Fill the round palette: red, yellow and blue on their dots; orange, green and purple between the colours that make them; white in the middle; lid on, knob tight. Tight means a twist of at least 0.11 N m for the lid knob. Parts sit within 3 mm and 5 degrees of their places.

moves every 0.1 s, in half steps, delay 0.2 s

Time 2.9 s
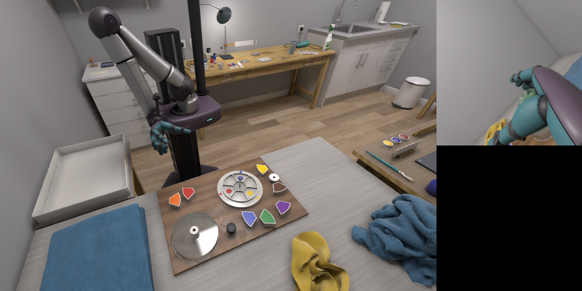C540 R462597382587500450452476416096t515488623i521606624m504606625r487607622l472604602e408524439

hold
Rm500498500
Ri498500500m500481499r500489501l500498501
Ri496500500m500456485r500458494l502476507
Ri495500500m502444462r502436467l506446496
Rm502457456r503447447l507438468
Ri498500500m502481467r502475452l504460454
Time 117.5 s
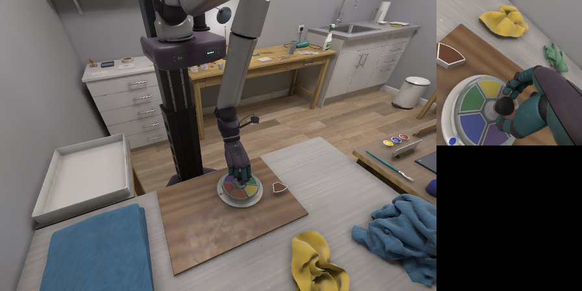C540 R516636372498600499540500408037t515521624i524573625m507573626r490540566l478539559e522499397

R496498501501390498500e445508457
R494498500501390498500
R494498498501390498500e473510478
R494498498501386498500
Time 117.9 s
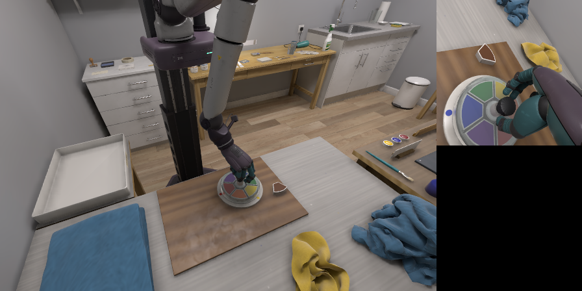C540 R516636373499600499585500447037t515521624i524573625m507573626r490540566l478539560e512500389

R495498497502378501500
R496500499502368501500e526536513
R496500499502362501500
R496500499502358501500
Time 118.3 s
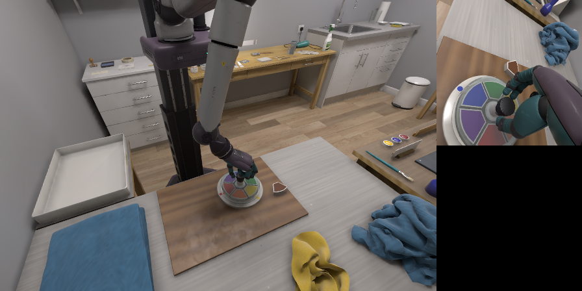C540 R516636373500600499600500509037t515521624i524573625m507573626r490540566l478539560e510501386

R494498498501358502500
R496498499499358502500t500501500m500499500
R496498499499358502500t500506499i500497500m500497499l501500499
R498498499502364501500t500505500i500495500m500495500l501500500
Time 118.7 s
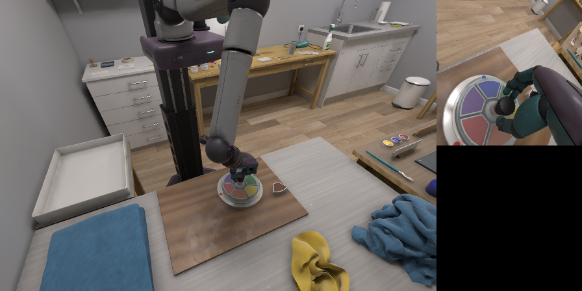C540 R516636373500600499565500576037t515521624i524573625m507573626r490540566l478539560e516509390

R500498500502400501500t500503500i500497500m500497500
Rt501509498i499496499m499495499r500500499l500500499
R498500499t502519495i499491498m499491497r500500497l500500497
R498500499500500500500t502527491i498487496m499487495
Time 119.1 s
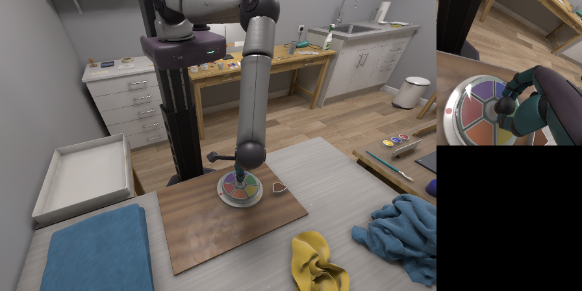C540 R516636372500600500503500600029t515525624i524569625m507569625r490540566l479539560e524515398

R498500501500542500500r500500497
R498498501500584500500t502526491i498487496m500487495r500500497l501501498
R498498501500618500500l501501498
R498498501500634500500t502526491r500500497l501501498
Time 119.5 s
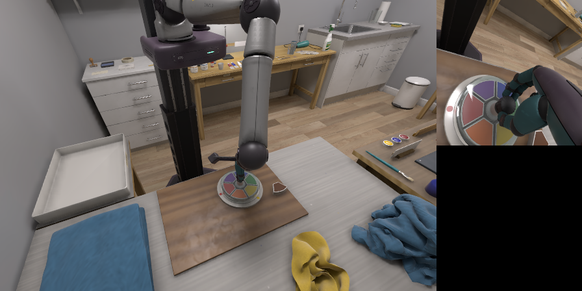C540 R516636372500600500509500600024t515528624i523567625m506567625r490540562l479539557e525516399

R498498501501640498500r500500497l500500498
R498498501501642498500
R498498501501642498500r500501498l500500498
R499498502500640500500
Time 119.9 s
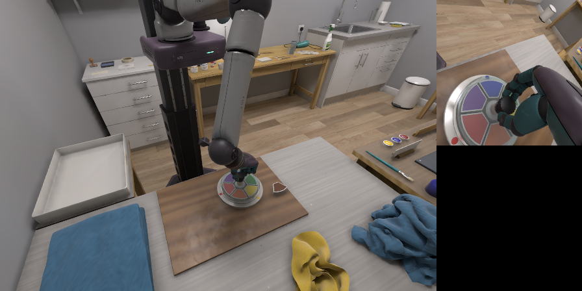C540 R516636372500600500573500569024t516528624i523567625m506567625r490540559l479540554e517510391

R499498502500636500500
R499498502500628500500t501526491r500501499l500501498
R498498501500622500500e496480501
R498498501500616500500
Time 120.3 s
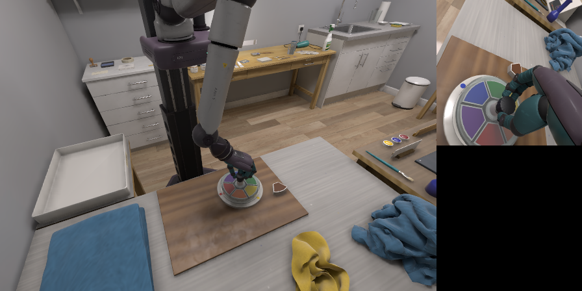C540 R516636373500600500600500499024t516527624i523566625m506567625r490541558l479540552e510502386

R498498501498612499500i499488497r499501499
R498498499498612501500
R498498499498610501500
R498500499498610501500
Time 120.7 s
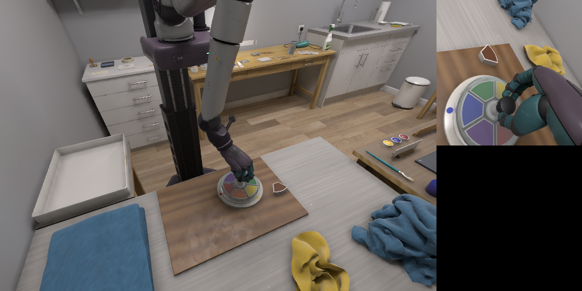C540 R516636373500600501579500439024t514528624i524566625m506567625r490542557l478541551e510499387

R498500499498610499500
R498498499498608499500
R498498499498604501500
R496498499498600501500
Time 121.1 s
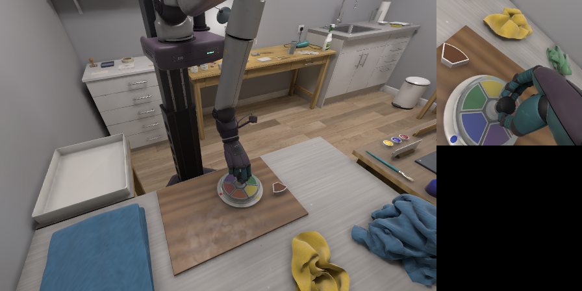C540 R516637373500600500530500405024t514528624i524566625m506567625r490542556l478541551e518499394

R496498499498594501500
R498498499498592499500
R498500499498594499500e499498498
R498500499500600500500
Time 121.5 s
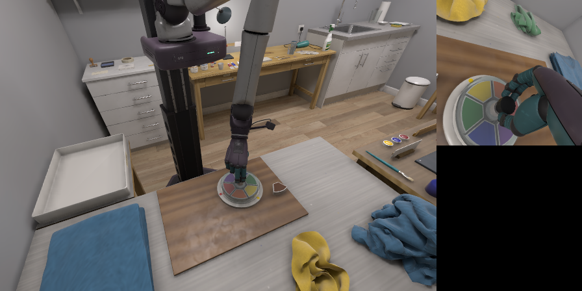C540 R516636373500600500476500403024t515528624i524566625m506567625r490542556l478541551e527498404

R496500499502614501500
R496500499502626501500t504527491r500501499
R496498501502636501500
R498498501502638501500
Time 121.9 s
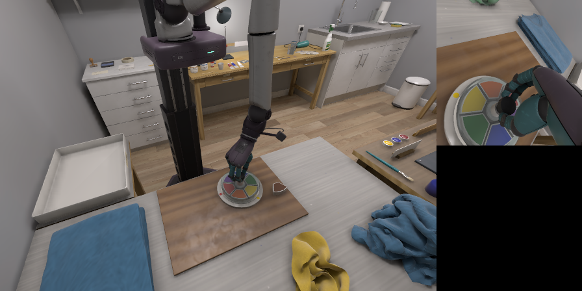C540 R516637372501600499427500431024t513528624i524565625m506567625r490542556l478541551e525498401

R498498501504628501500
R498498501504614499500
R498498501502592499500
R497498503502572499500t507526490i497489496
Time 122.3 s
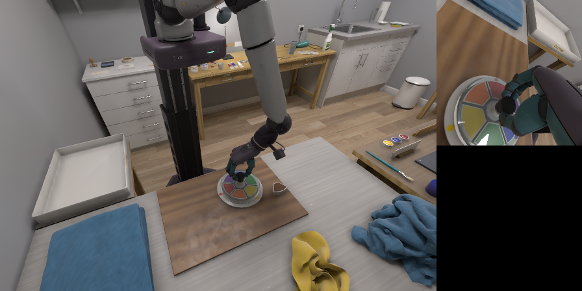C540 R516637372500600499400500497024t513528624i525566625m506568625r490543556l478541551e514503389

R497498503502546501500
hold
Rt510526491m499486495
R499498504
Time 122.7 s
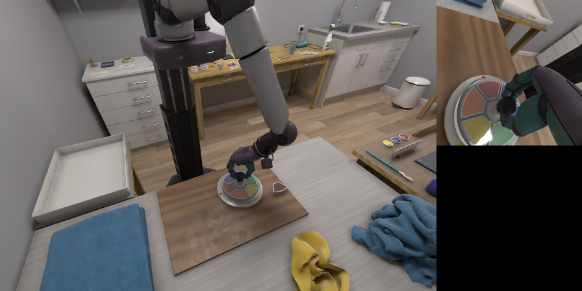C540 R516637372500600500406500534024t511528623i524565625m507568625r490543556l478541551e506507384

hold
Rt511527491
R498498501
hold
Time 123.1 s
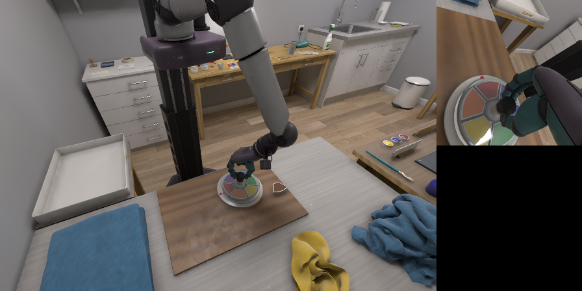C540 R516637372500600500407500537024t511528624i524565625m507568625r490543556l478541551e506508383

Rt512526490
hold
hold
hold
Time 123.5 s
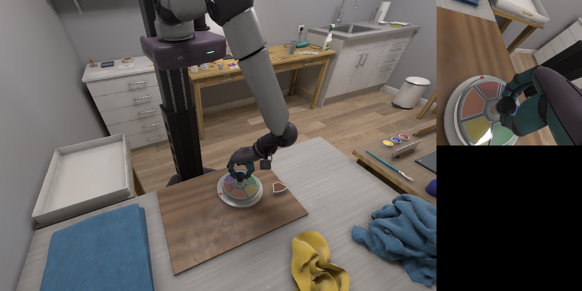C540 R516637372500600500407500537024t512528624i524566625m507568625r490543556l478541551e506508383

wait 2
Rt512525491
Rt506512497i499494499m499493498
R499498504t500499500i500501500m500501500
Rt500498500i500503500m500502500
R499496504t500496500i500505500m500504500
